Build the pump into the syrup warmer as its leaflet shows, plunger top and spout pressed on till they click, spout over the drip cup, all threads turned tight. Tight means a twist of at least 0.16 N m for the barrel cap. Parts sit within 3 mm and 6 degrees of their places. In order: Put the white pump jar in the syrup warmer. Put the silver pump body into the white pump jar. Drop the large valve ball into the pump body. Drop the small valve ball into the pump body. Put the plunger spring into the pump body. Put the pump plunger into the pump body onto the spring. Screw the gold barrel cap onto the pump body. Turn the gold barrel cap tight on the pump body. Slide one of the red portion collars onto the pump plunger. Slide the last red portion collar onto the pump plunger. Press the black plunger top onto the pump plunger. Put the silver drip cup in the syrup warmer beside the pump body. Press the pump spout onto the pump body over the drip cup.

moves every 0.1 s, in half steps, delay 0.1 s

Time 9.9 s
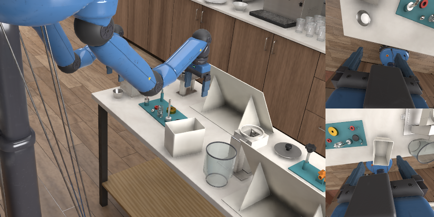C530 R545699639500600500563500422094e496664581 L452725718500600500563500422094e409679652

hold
R495502492 L495492507500498500500
R489510479503500499500 L489482519500496500500
R481518461506500496500 L480470537500494500500
R472524444507500492500 L469458555500492500500
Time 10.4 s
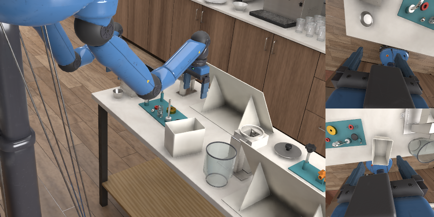C530 R543701635502600502563501422094e492669576 L450722723500600500565500424094e410677655

R463532433507500494500 L461446564500490500500
R460536425504500495500 L459442570500488500500
R459536422 L457442574500488500500
R459536421 L457442574500488500500
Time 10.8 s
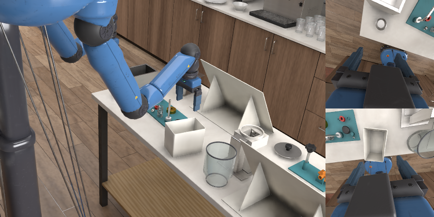C530 R535707621506600506563501422094e484678565 L442711736500600500570500429094e410672664

R459538421 L459442574500488500500
R459538421497500503500 L459442574502488501500
R457536420494500504500 L457440574502488501500
R457536420494500504500 L458440572502488501500
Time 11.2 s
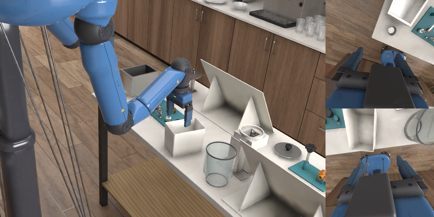C530 R525717601504600504563500422094e469687546 L432697755500600500578500437094e408659681

R459536422493500506500 L461442571500490500500
R461532428493500506500 L462446567500490500500
R469526441496500505500 L468456556502490501500
R478520457 L478468541502494501500
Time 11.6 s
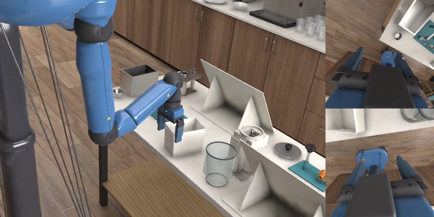C530 R517723586501600501563500422094e460689537 L424686768500600500582500443094e406647691

R488510476 L487482523500496500500
L497492507
hold
R500500500
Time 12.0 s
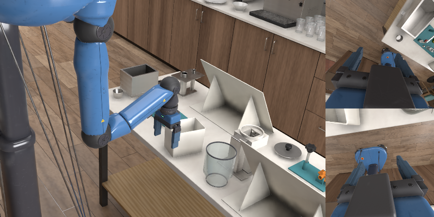C530 R515725582500600501563500422094e455689533 L422683772500600500583500445094e405639696

L500500500
B502499495
B508497484
B515495469
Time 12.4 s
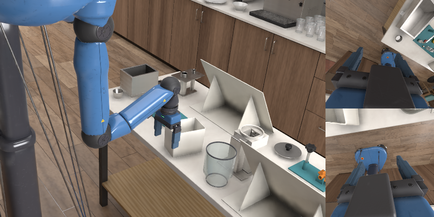C530 R515725581500600500562500422094e455689533 L425683772500600500583499444094e406639696

B521492456
B526490447
B529488442
B528488441
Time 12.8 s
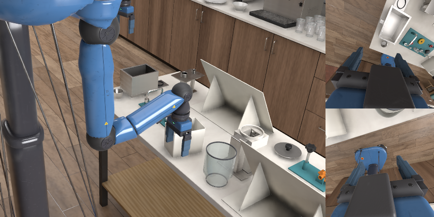C530 R527725568500600500550500414094e460689530 L465683771500600500574499432094e432639698

R499500497 B525490446
B521492455
B515494467
L491498501501500498500 B508497482
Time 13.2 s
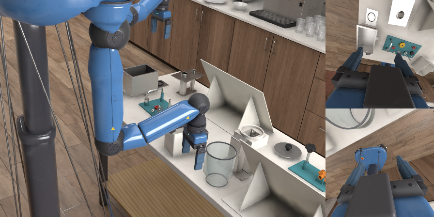C530 R539726552500600500536500407094e466689524 L509683761500600500562500422094e466639695

B504500491
B507500487
B514500474
B521500461
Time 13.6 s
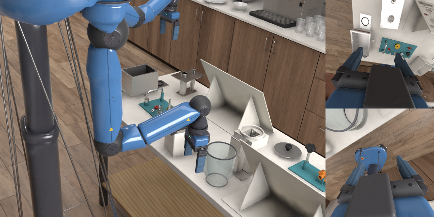C530 R539725547501600500532500405094e467689523 L519683758501600500559499419094e475640693

B525499451
B528498445
B529498444
L496496499 B528499447
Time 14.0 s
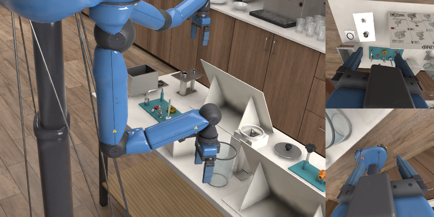C530 R548726533500600500516500401094e470689521 L561683745500600500545500411094e503640688

B524500453
B518500463
B512500475
B505500489
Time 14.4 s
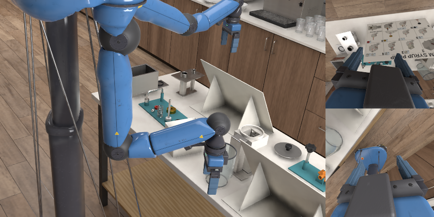C530 R551726521500600500503500400094e474689518 L592683729500600500533500406094e530640679

hold
hold
hold
hold
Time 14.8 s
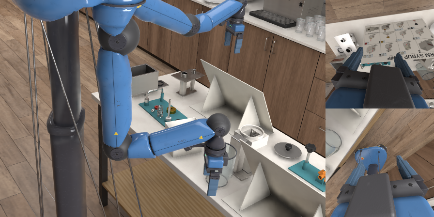C530 R551725520500600500502500400094e474689518 L594683728500600500532500405094e534640678

hold
hold
hold
hold
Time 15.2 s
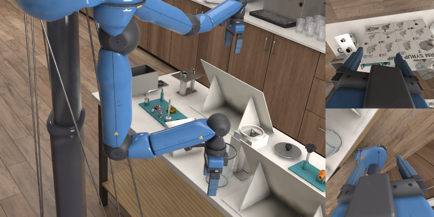C530 R551726520500600500502500400094e474689518 L594683728500600500532500405094e534640678

hold
L489504483500500500460
L483514466500500500460
L476524444503498497460
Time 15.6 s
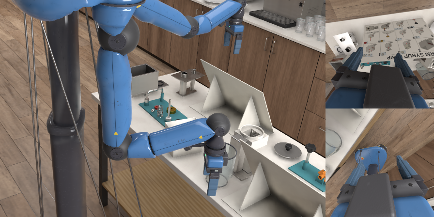C530 R551725520500600500502500400094e474689518 L592684724500600500532500405094e532645675

L469528429507498492500
L463534418509498486460
L458534412511498483460
L455534410508498484469
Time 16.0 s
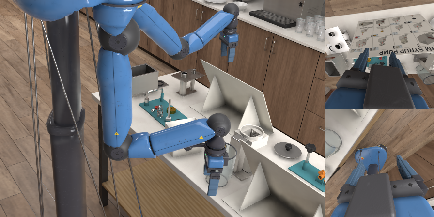C530 R551725520500600500502500400094e474689518 L586690709509599506534503406054e523662665

L457536411504498489500
L457538409501498492500
L458538407
L457538409498500499500
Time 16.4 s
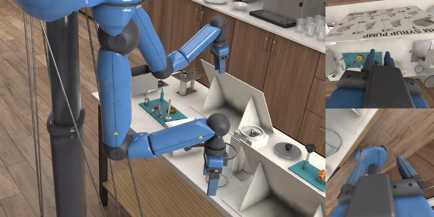C530 R551725520500600500502500400094e474689518 L575699686518598510535503407030e504681645

L455538408496498500500
L454536408495498502500
L454536408494498504500
L454536408493498506500
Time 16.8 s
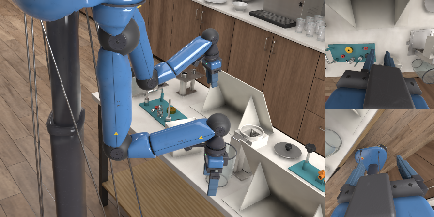C530 R551725520500600500502500400094e474689518 L566706668517598508536502407030e493686636

L455536408493498506500
L455538408495500509500
L454538408494500511500
L454536408496498511500
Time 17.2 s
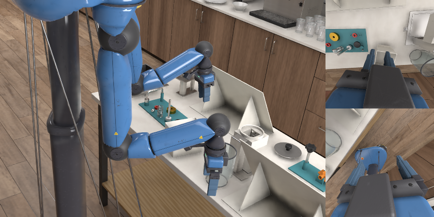C530 R551725520500600500502500400094e474689518 L554716645510599504537500407030e476689627

L453536410496498511500
L454536412496498511500
L458532418498498512500
L468524437499498508500
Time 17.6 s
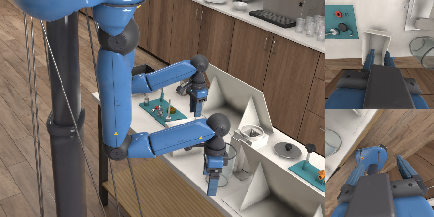C530 R551725520500600500502500400094e474689518 L545722628502600503539502408030e469689626

L479518458499500504500
L489510479
L498502493
hold
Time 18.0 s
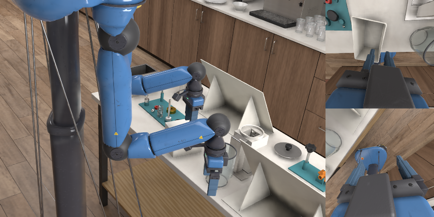C530 R551725520500600500502500400094e474689518 L541726620500600503539503408030e465689627

hold
L503512499
L505524498499498502500
L505536498
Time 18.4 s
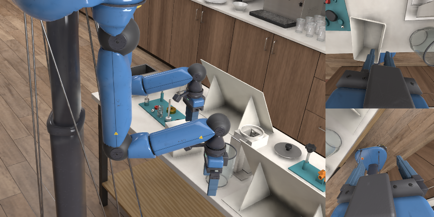C530 R551725520500600500502500400094e474689518 L541728620499600503539503408030e465689627

L504544500
L500542500
L500532500
L500526500
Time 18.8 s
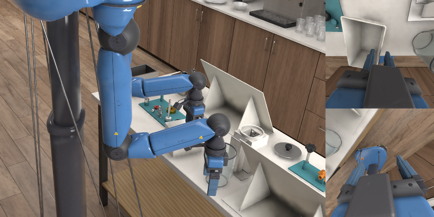C530 R551725520500600500502500400094e474689518 L542737620498600502540503408030e464689627

L498520499
L500510500
L500504500
hold
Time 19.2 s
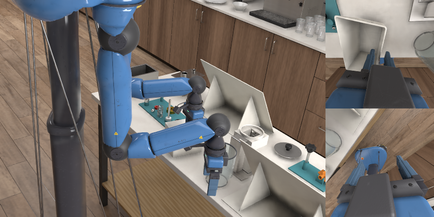C530 R551725520500600500502500400094e474689518 L542740619499600502540503408030e464689627

L500500500500500500470
hold
hold
hold
hold
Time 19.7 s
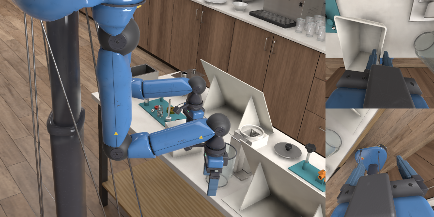C530 R551725520500600500502500400094e474689518 L542740619499600502540503408013e464689627

hold
hold
hold
L500480500
L497458501
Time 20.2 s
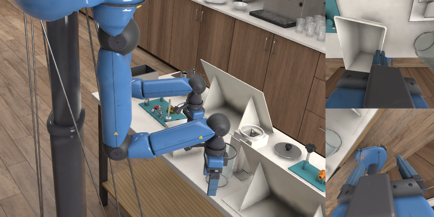C530 R551725520500600500502500400094e474689518 L542740619499600502540503408002e464689627

L496432505
L491414512501500498500
L484420526501498492500
L476436542499498487500
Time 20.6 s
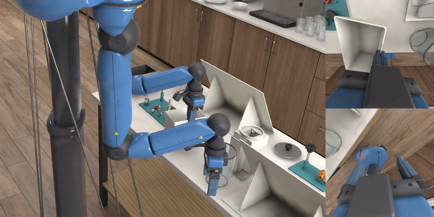C530 R551725520500600500502500400094e474689518 L541724622501600502540502408002e465689627

L465446559499496485500
L459450574501494485500
L461452586505494487500
L470456591511494489500
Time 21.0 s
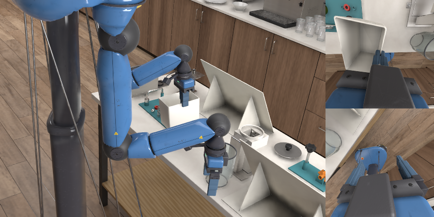C530 R551725520500600500502500400094e474689518 L533712636512599501543496410002e455687624

L479462597512494490500
L485466603514492492500
L490472607515492495500
L491480610514494497500
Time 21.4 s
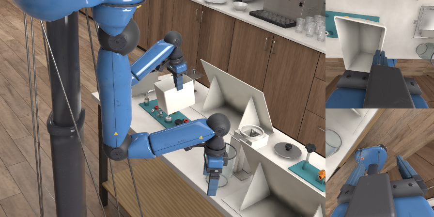C530 R551725520500600500502500400094e474689518 L528704658520598510547499412002e456687618

L486484610513494500500
L480484610512492502500
L476488609512492502500
L472492607511494504500
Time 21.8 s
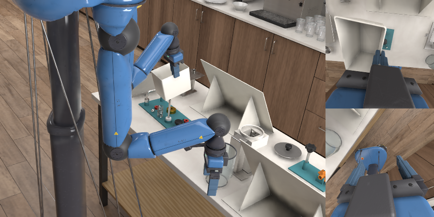C530 R551725520500600500502500400094e474689518 L525701682520596519551506414002e467689621

L469494606509494505500
L465496604506494507500
L463500604504496508500
L462504601501496509500
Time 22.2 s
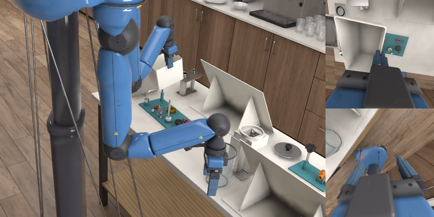C530 R551725520500600500502500400094e474689518 L516700708514596523554512417002e477688636

L456506599498496510500
L453506598496496509500
L453506596492496510500
L452508593490496509500
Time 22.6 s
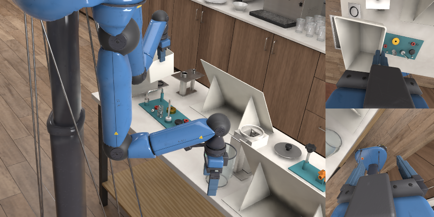C530 R551725520500600500502500400094e474689518 L508702727508598520556512418002e480686648

L450510592488496510500
L448510592486496510500
L452508587485498507500
L455506579485498507500
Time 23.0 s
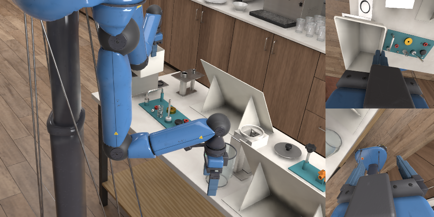C530 R551725520500600500502500400094e474689518 L496705747501600508557506418002e481678667

L465504564492498505500
L477502545
L490498522
L498496506
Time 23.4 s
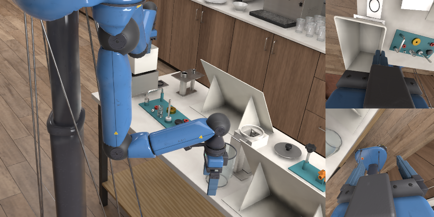C530 R551725520500600500502500400094e474689518 L490707759499600502558502418002e479670681

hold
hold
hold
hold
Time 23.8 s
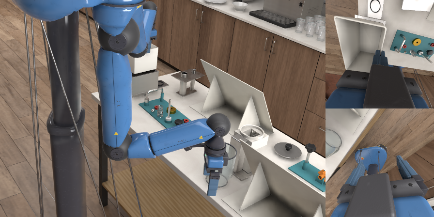C530 R551725520500600500502500400094e474689518 L490707759499600502558503418002e479669682

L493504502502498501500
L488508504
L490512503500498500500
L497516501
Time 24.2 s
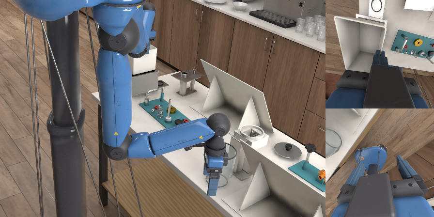C530 R551725520500600500502500400094e474689518 L488708760499600503559503419002e479670681

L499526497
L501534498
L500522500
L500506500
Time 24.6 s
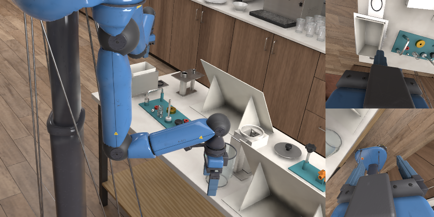C530 R551725520500600500502500400094e474689518 L488714760499600502559503419000e479670681

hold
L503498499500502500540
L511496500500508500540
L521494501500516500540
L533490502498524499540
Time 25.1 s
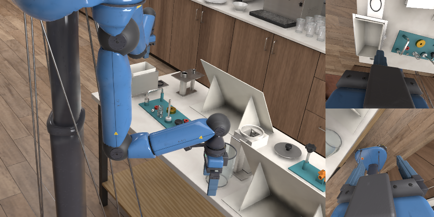C530 R551725520500600500502500400094e474689518 L489714760499600503557503418000e479670680

L542488503498530499540
L544488504500534500531
L546488502498536499500
L548486503498536499500
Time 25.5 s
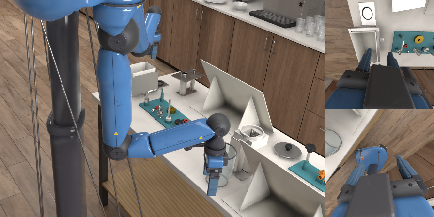C530 R551725520500600500502500400094e474689518 L497712760499600502537502407054e483669682

L545486504498534499500
L546486502498536499500
L548486503500536500500
L548488503500534500500
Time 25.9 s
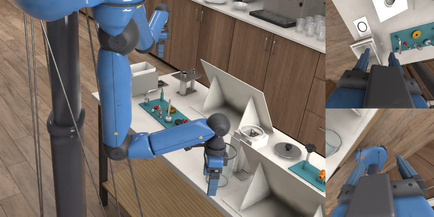C530 R551725520500600500502500400094e474689518 L509709761500600501506501400056e489664686

L545486504498534499500
L545486504498536499500
L548486503500536500500
L546486502500536500500
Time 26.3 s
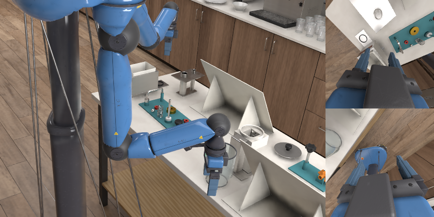C530 R551725520500600500502500400094e474689518 L519706762500600500482500402056e493661688

L545486504501536498500
L547488505501534498500
L548486503500534500500
L546486502500536500500
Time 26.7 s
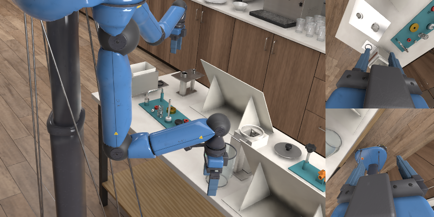C530 R551725520500600500502500400094e474689518 L529703763500600500456500410056e498656690

L545486504502536501500
L544486504502532501500
L538488501500528500500
L529492502501522498500
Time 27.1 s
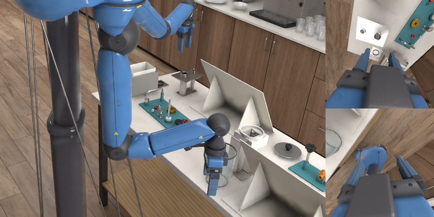C530 R551725520500600500502500400094e474689518 L540700764500600500433500425056e504651692

L518494503501514498500
L506496500500506500500
hold
hold
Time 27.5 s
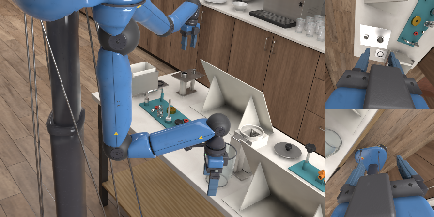C530 R551725520500600500502500400094e474689518 L544699764500600500425500434056e507648693

L500500500
hold
R500506500e500506500 L500506500e500506500
R500518500e500518500 L500518500e500518500
R500532500e500532500 L498532499e500532500
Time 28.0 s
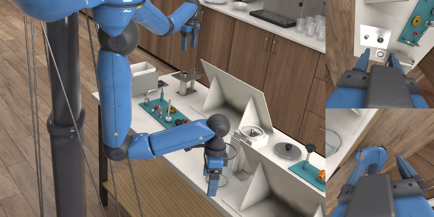C530 R551727520500600500502500400094e474689518 L544700764500600500425500434056e507648693

R500544500e498540499 L500544500e500540500
R500550500e496542500 L500550500e500542500
R500544500e498540499 L500544500e500540500
R500540500e500540500 L500540500e500538500
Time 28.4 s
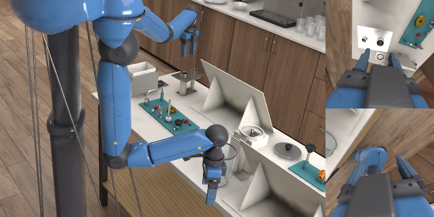C530 R551737520500600500502500400094e474697518 L544711764500600500425500434056e507656693

R500538500e500540500 L500538500e500538500
R500538500e500540500 L498538499e500540500
R500536500e500540500 L500536500e500540500
R500538500e500540500 L500538500e500540500
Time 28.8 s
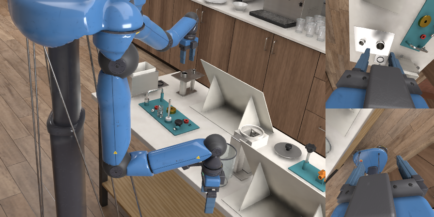C530 R551746520500600500502500400094e474706518 L544719764500600500425500434056e507665693

R500536500e500540500 L500536500e500538500
R500528500e502540501 L500528500e499538502
Re504526500 L500512500e499524502
hold
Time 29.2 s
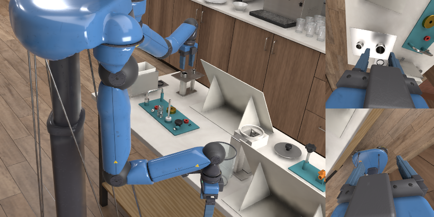C530 R551753520500600500502500400094e474715518 L544727764500600500425500434056e507674693

R499500497
hold
R498502499
hold
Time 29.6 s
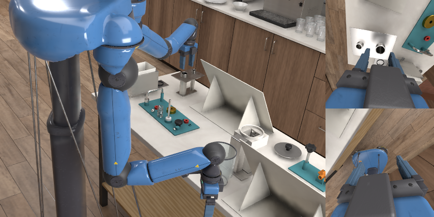C530 R551752520500600500502500400094e474716518 L544726764500600500425500434056e507675693

L497508501
L493514502
L491518501498498499500
L493520502
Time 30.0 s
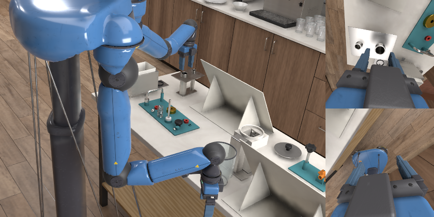C530 R551753520500600500502500400094e474716518 L543728764500600500425500433056e507675693

L496522500
L498526499
L500530500
L500532500
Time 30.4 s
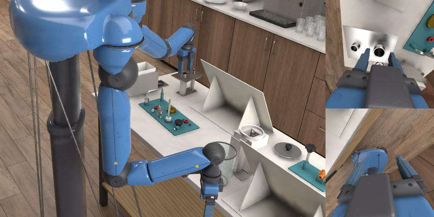C530 R551753520500600500502500400094e474716518 L542734764500600499426500433056e506675694

L500528500
L500522500
L500512500
hold
